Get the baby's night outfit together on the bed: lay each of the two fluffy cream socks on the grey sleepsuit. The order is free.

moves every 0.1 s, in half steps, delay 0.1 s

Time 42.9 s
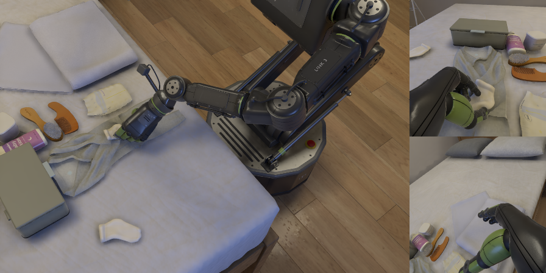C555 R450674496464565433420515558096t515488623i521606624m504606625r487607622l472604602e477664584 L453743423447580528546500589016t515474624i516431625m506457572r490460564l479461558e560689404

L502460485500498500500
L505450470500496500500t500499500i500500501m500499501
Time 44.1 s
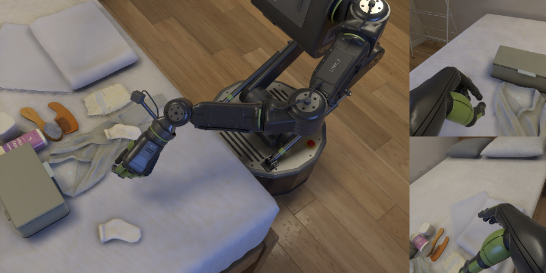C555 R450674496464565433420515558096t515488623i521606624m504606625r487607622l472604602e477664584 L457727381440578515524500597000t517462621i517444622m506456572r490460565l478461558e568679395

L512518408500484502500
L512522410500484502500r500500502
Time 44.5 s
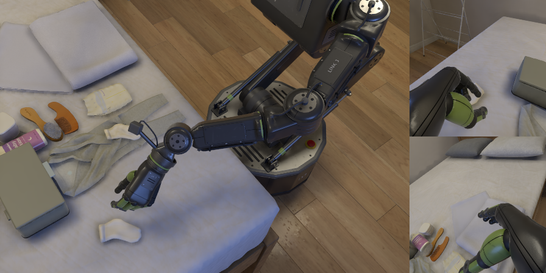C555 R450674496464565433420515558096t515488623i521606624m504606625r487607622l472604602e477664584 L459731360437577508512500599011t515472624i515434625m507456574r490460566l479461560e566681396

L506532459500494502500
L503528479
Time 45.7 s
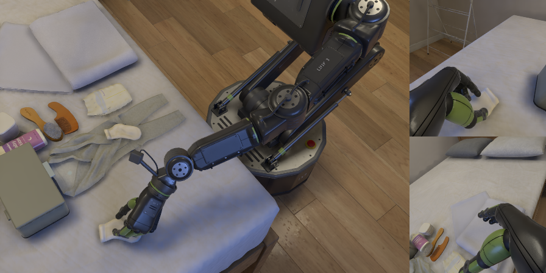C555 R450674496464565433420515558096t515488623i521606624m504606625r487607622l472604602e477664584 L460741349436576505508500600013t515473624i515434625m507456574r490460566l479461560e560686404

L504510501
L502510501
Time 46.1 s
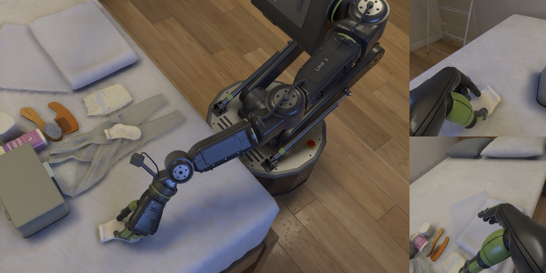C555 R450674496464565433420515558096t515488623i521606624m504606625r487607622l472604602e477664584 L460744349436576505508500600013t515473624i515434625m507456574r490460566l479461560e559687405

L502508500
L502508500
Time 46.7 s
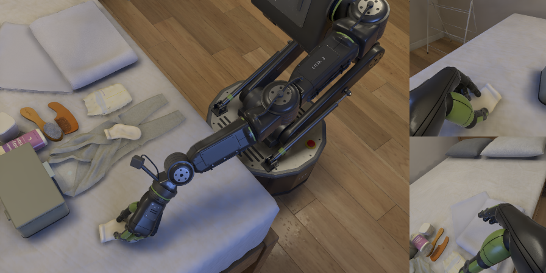C555 R450674496464565433420515558096t515488623i521606624m504606625r487607622l472604602e477664584 L460745350436576505508500600013t515473624i515434625m507456574r490460566l479461560e557688407

hold
Li499499500
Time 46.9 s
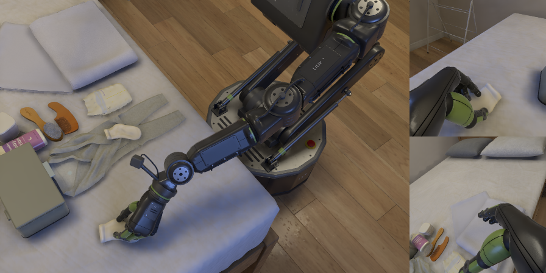C555 R450674496464565433420515558096t515488623i521606624m504606625r487607622l472604602e477664584 L460745349436576505508500600013t515473624i515434626m507456574r490460566l479461560e558688407

hold
Lt500495500i500506500
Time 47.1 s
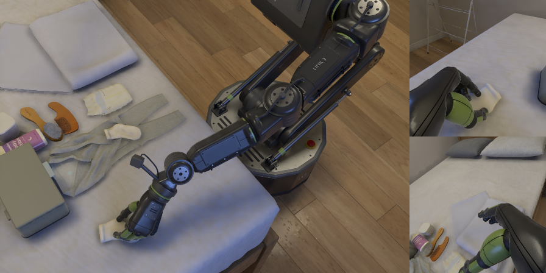C555 R450674496464565433420515558096t515488623i521606624m504606625r487607622l472604602e477664584 L460745350436576505508500600013t515473624i515433626m507456574r490460566l479461560e558688407

hold
Lt500495500i501507500
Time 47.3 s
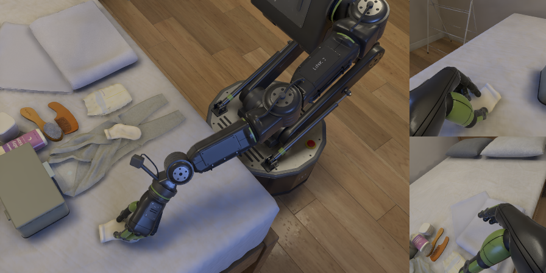C555 R450674496464565433420515558096t515488623i521606624m504606625r487607622l472604602e477664584 L460745349436576505508500600009t515470624i515436626m507456574r490460566l479461560e558688407

Lt500495500i501507500
Li501507500
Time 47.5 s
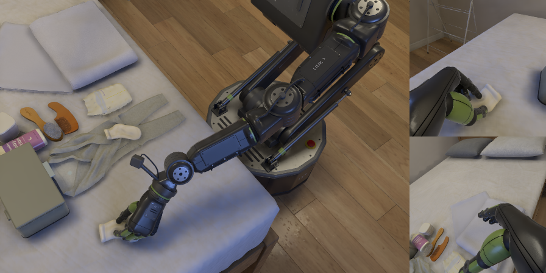C555 R450674496464565433420515558096t515488623i521606624m504606625r487607622l472604602e477664584 L460745349436576505508500600005t515468625i516440626m507456574r490460566l479461560e558688407

Lt500495500i501508499
Lt500495500i501508499
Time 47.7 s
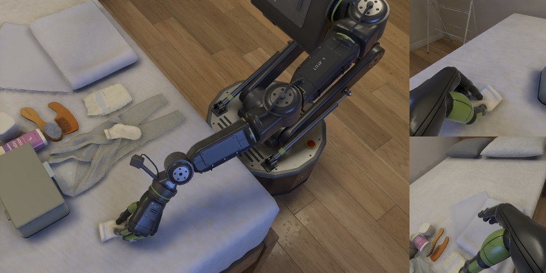C555 R450674496464565433420515558096t515488623i521606624m504606625r487607622l472604602e477664584 L460745349436576505508500600002t516466625i516443626m507456574r490460566l479461560e558688407

Lt500495500i501507499
Lt500494499i501507498
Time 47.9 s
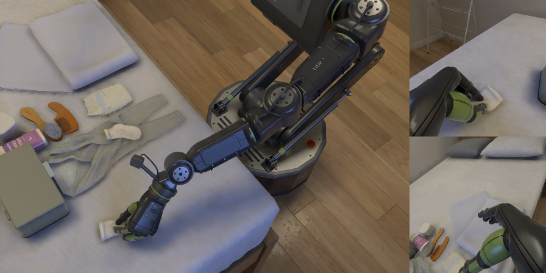C555 R450674496464565433420515558096t515488623i521606624m504606625r487607622l472604602e477664584 L460745350436576505508500600000t516464625i516446626m507456574r490460566l479461560e558688407

Lt499493499i501507498
Lt499495499i500504499
Lt501481493i503518493m500500498r500500498l500500498
Lt503467485i506532484m500500497r500500497l500500497
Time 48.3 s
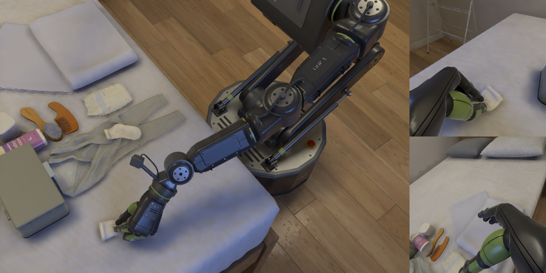C555 R450674496464565433420515558096t515488623i521606624m504606625r487607622l472604602e477664584 L460745350436576505508500600000t515463626i516447626m507456574r490460566l479461560e558688407

Lt505460478i509539476m500500497
Lm500500497r500500497l501500497
L502490500m500500497r500500497
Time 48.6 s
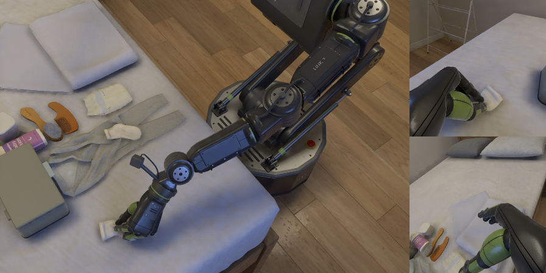C555 R450674496464565433420515558096t515488623i521606624m504606625r487607622l472604602e477664584 L460745350436576505508500600000t516462625i517449626m507456572r490460564l479461557e558688407

L502478501m500500497l501499498
L501462504m500500497r500500497l500500498
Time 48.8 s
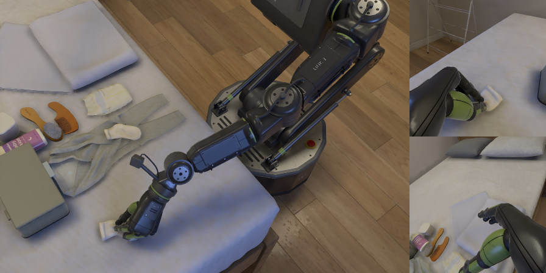C555 R450674496464565433420515558096t515488623i521606624m504606625r487607622l472604602e477664584 L460745350436576505508500600000t516462625i517449626m507456570r490460562l479461556e558688406

L500452506m500500497l500500498
L499450513m500500497r500500497l500500498
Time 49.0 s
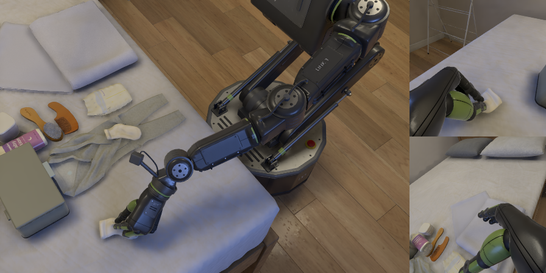C555 R450674496464565433420515558096t515488623i521606624m504606625r487607622l472604602e477664584 L460741350436576505508500600000t516462625i517449626m507456568r491460561l479460555e560686403

L498456515m500500497l500499498
L498476509t505460479r499499498
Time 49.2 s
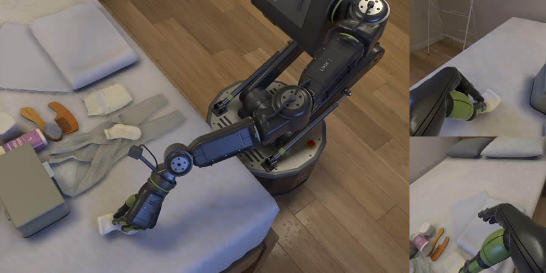C555 R450674496464565433420515558096t515488623i521606624m504606625r487607622l472604602e477664584 L459736351436576505508500600000t516462625i517449626m507456566r491460559l479460553e562683400

Lm500499498l500499499
Ll500499499
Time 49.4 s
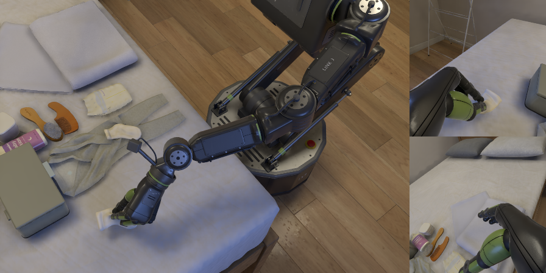C555 R450674496464565433420515558096t515488623i521606624m504606625r487607622l472604602e477664584 L459733352436576505508500600000t516462625i517449626m507456564r490460558l479460552e563682399

Lr500499499
Lt505460478l500499499
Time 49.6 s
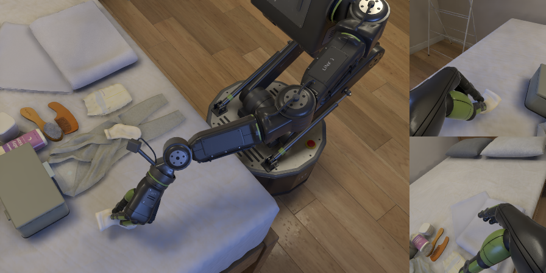C555 R450674496464565433420515558096t515488623i521606624m504606625r487607622l472604602e477664584 L459733352436576505508500600000t515462625i517449626m507455563r490459557l479459552e563682399

Lr500498499
hold
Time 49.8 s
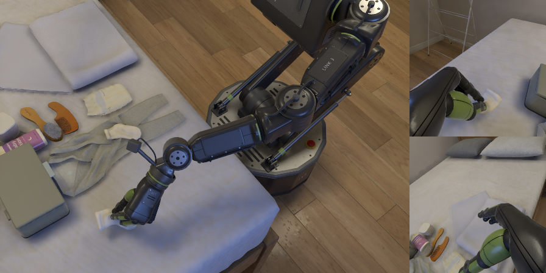C555 R450674496464565433420515558096t515488623i521606624m504606625r487607622l472604602e477664584 L459733352436576505508500600000t516462625i517449626m507455563r490459557l478458551e563682399

hold
hold
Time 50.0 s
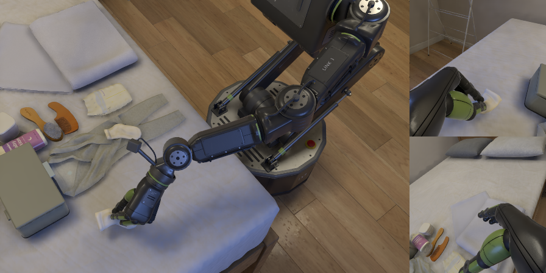C555 R450674496464565433420515558096t515488623i521606624m504606625r487607622l472604602e477664584 L459733352436576505508500600000t515462625i517449626m507455563r490457556l478458551e563682399

hold
hold
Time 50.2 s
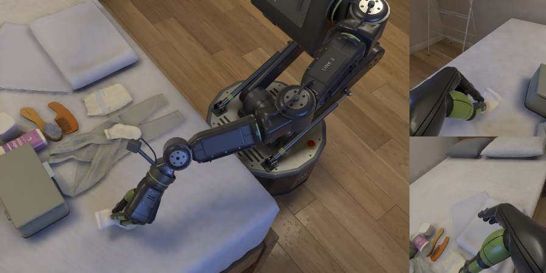C555 R450674496464565433420515558096t515488623i521606624m504606625r487607622l472604602e477664584 L459733352436576505508500600000t515462625i517449626m507455563r490457556l478458551e563682399

hold
L495488520500504500500
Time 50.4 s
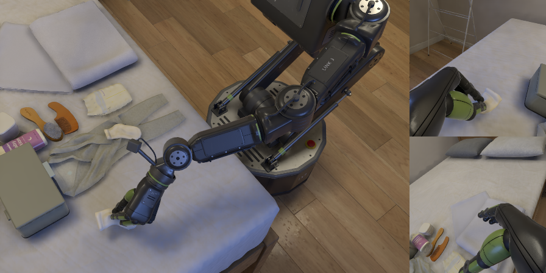C555 R450674496464565433420515558096t515488623i521606624m504606625r487607622l472604602e477664584 L459733352436576505508500600000t515462625i517449625m507455563r490457556l478458551e563682399

L484478541500508500500
L473474558500512500500
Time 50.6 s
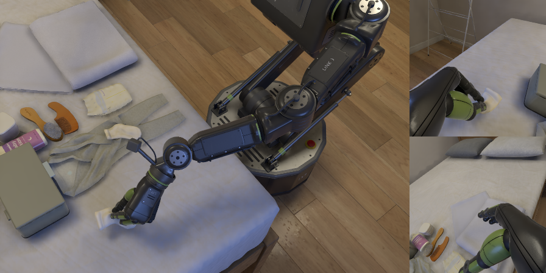C555 R450674496464565433420515558096t515488623i521606624m504606625r487607622l472604602e477664584 L458732354436576506509500600000t515462625i517449626m507455563r490457556l478458551e563681399

L469476572500514500500
L464478585500516500500
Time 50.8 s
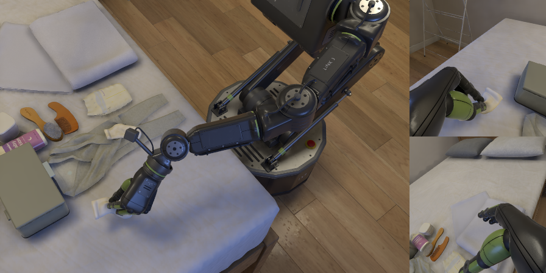C555 R450674496464565433420515558096t515488623i521606624m504606625r487607622l472604602e477664584 L455730360436577508513500599000t515462625i517449626m507455563r490457556l478458551e563680399

L459482593500518500500
L457492598500520500500
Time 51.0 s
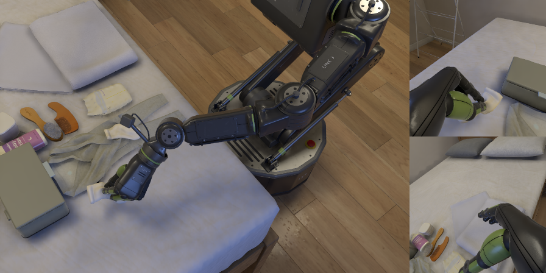C555 R450674496464565433420515558096t515488623i521606624m504606625r487607622l472604602e477664584 L451727369437577512519500598000t515462625i517449625m507455563r490457556l478458551e561679400

L457500598500518500500
L459510597500518500500
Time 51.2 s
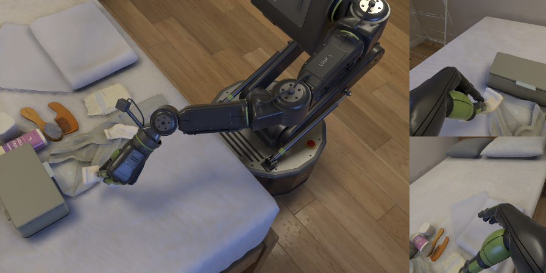C555 R450674496464565433420515558096t515488623i521606624m504606625r487607622l472604602e477664584 L446727380438577516526500597000t515462625i517449625m507455563r490457556l478458551e559679402

L459520593500518500500
L466534579500516500500
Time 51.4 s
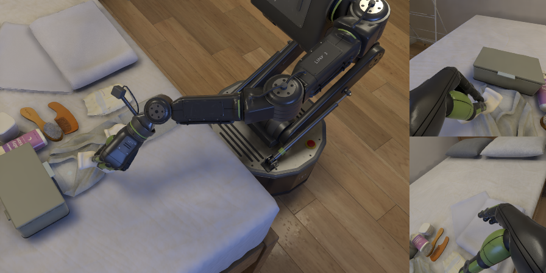C555 R450674496464565433420515558096t515488623i521606624m504606625r487607622l472604602e477664584 L441728394440577522534500594000t515462625i517449625m507455563r490457556l478458551e553681409

L473540565500512502500
L484542541
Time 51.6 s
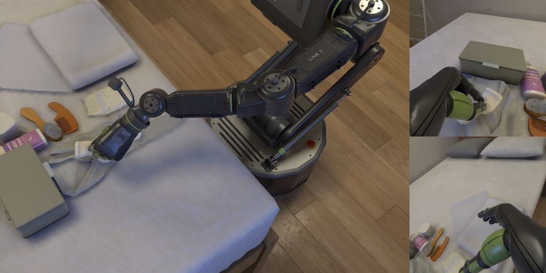C555 R450674496464565433420515558096t515488623i521606624m504606625r487607622l472604602e477664584 L437733402441577525539500592000t515462625i517449625m507455563r490457556l478458551e550683413

L492540525
L499532511500500500500
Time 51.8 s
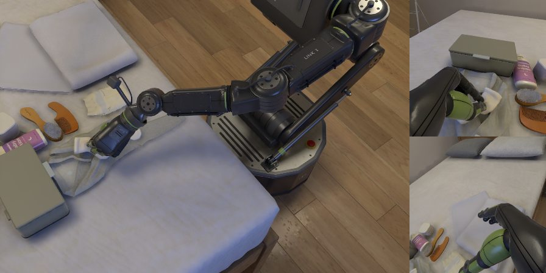C555 R450674496464565433420515558096t515488623i521606624m504606625r487607622l472604602e477664584 L435736405441577526541500591000t515462625i517449625m507455563r490457556l478458551e549684415

L501522504t505460479
L502510501t503472487i505525487m500500502r500501502l500501501
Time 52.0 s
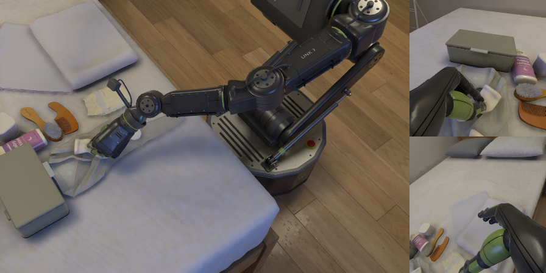C555 R450674496464565433420515558096t515488623i521606624m504606625r487607622l472604602e477664584 L435741407441577526541500591000t515462625i517449625m507455563r490457556l478458551e548686418

Lt501497497i500497499m500501507r500501504l501501503
Lt499515500i498480501m500501507r500502508l501502507
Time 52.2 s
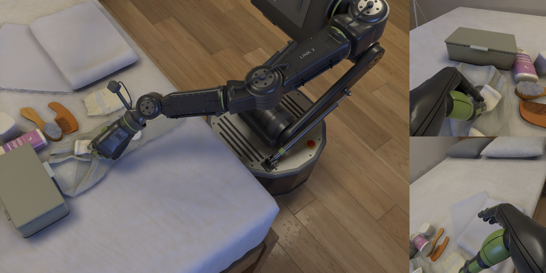C555 R450674496464565433420515558096t515488623i521606624m504606625r487607622l472604602e477664584 L435742407441577526541500591000t515462625i517449626m507455563r490458556l478458551e548687419

Lt499517500i498478500m500500506l500501504
Lt500517500i499481499m500500505
